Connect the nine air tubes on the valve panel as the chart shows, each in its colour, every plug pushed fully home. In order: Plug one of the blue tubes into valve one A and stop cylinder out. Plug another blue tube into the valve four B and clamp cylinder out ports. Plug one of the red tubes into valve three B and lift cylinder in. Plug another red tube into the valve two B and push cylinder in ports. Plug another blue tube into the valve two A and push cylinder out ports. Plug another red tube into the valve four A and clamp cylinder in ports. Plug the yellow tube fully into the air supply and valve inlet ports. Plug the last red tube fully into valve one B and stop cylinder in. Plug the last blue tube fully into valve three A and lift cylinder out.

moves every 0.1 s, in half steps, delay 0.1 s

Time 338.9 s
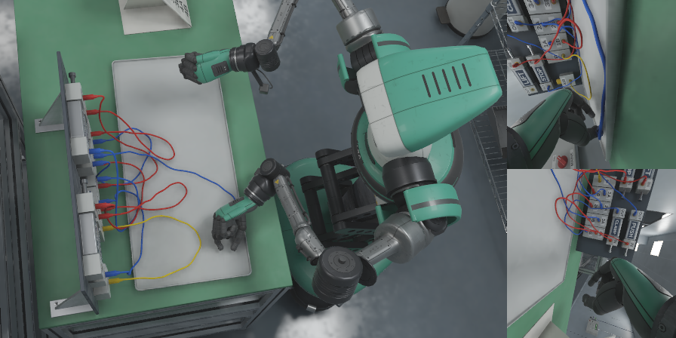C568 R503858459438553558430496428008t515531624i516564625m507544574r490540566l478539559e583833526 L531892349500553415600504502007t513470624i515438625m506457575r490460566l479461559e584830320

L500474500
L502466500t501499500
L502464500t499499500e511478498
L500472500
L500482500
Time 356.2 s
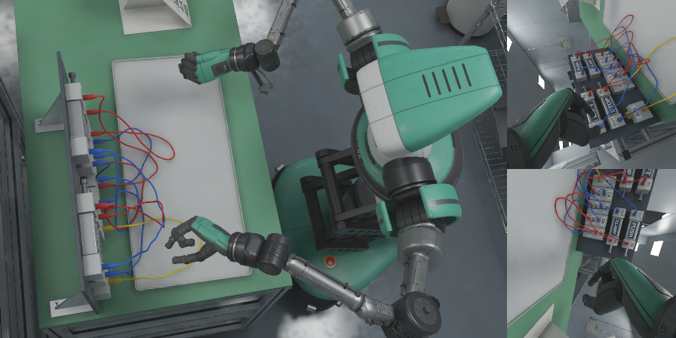C568 R503858459438553558430496428008t515531624i516564625m507544574r490540566l478539559e583833526 L500827329423552461546501411009t515470624i515436626m507456574r490460566l478461560e621821295

L549540520502462500500
L543546519502460500500
L537552517500460500500
L533556517500460500500
L530564514502462500500
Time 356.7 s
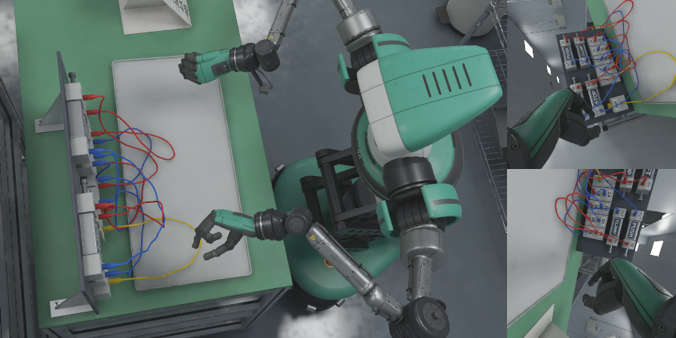C568 R503859459438553558430496428008t515531624i516564625m507544574r490540566l478539559e583833526 L514839333441552438573503432009t515470624i515436626m507456574r490460566l478461560e624823293

L524570513502464500500e466486520
L517570509502468500500e461486523
L509556506500476500500
L504540503500486500500
L502522502
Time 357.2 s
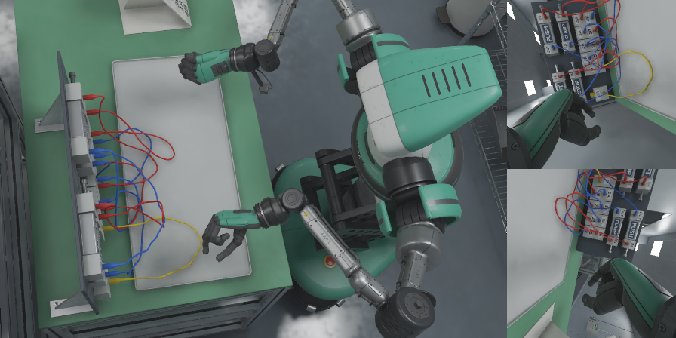C568 R502858459438553558430496428008t515531624i516564625m507544574r490540566l478539559e583833526 L520856336461553424590504457009t515470624i515436626m507456574r490460566l478461560e616821298

hold
hold
hold
hold
hold
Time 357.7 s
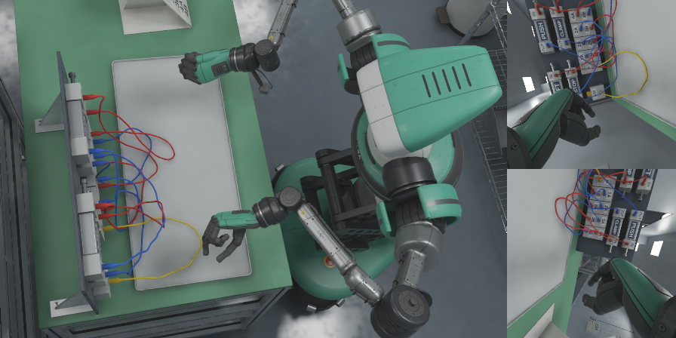C568 R503859459438553558430496428008t515531624i516564625m507544574r490540566l478539559e583833526 L521858336463553423591504459009t515470624i515436626m507456574r490460566l478461560e614821298

hold
hold
hold
hold
hold
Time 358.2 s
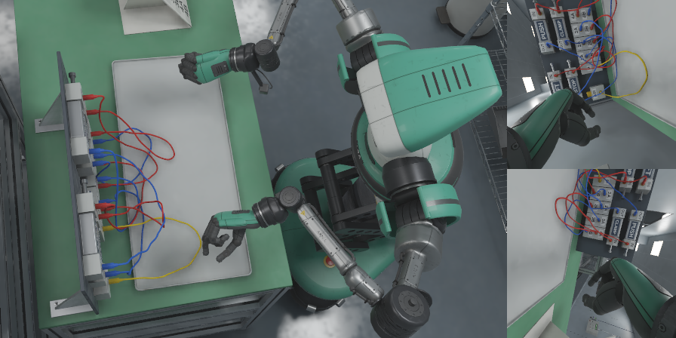C568 R503859459438553558430496428008t515531624i516564625m507544574r490540566l478539559e583833526 L521858336463553423591504459009t515470624i515436626m507456574r490460566l478461560e614821298

done
